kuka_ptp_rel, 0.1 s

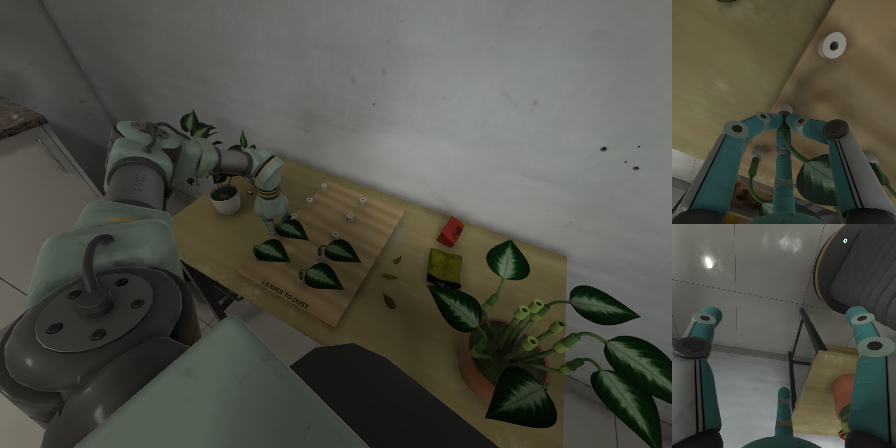R joints 81 98 -94 137 -128 96 110, 252 -430 201, 0 0 -100, 17 99 0, 142, tips 0 -82 147, 71 41 147, -71 41 147. L joints 77 69 -112 74 -107 67 -32, 421 581 53, -1 6 -100, 94 -34 -3, 6, tips 0 12 146, 9 -5 146, -10 -6 146. Torso joints 394. Base. Head 40 46. Camera 85 52 700, 53 44 -72, 64 -77 0

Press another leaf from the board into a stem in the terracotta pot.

L: GRIP(0.0)
